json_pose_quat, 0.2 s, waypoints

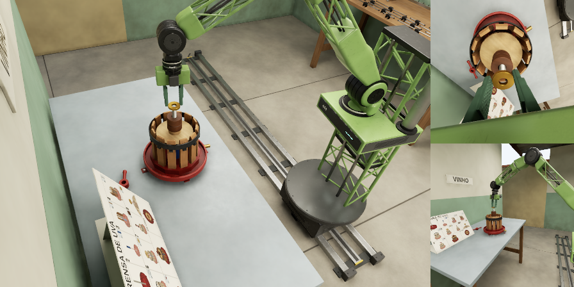R 943 24 1093, 2 14 -99, -99 11 0, 40. Base. Camera 1133 938 1819, -26 -66 -70, -95 31 7
{"arm": {"position": [0.943, 0.024, 1.093], "rotation": [0.053, -0.666, 0.742, 0.047], "gripper": 0.040}, "base": [0.000, 0.000, 0.000]}

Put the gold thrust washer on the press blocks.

{"arm": {"position": [0.943, 0.024, 1.091], "gripper": 0.029}}
